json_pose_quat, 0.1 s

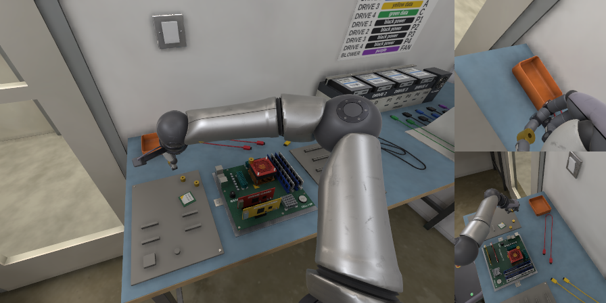R 550 -110 67, -1 -1 -100, 100 -5 -1, 4, tips 15 26 90, 16 49 92, 5 37 53, -9 37 47. Base. Head -30 42. Camera 124 -42 477, 64 -37 -67, -50 -87 0
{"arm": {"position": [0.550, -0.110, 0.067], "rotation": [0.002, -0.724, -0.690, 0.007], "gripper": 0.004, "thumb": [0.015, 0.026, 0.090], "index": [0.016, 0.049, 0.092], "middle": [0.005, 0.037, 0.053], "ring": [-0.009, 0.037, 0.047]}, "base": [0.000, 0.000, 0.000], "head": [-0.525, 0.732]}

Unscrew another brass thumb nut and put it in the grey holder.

{"arm": {"position": [0.555, -0.103, 0.019], "rotation": [0.001, -0.725, -0.689, 0.003], "gripper": 0.000, "thumb": [0.016, 0.032, 0.088], "index": [0.017, 0.042, 0.088]}, "head": [-0.527, 0.732]}
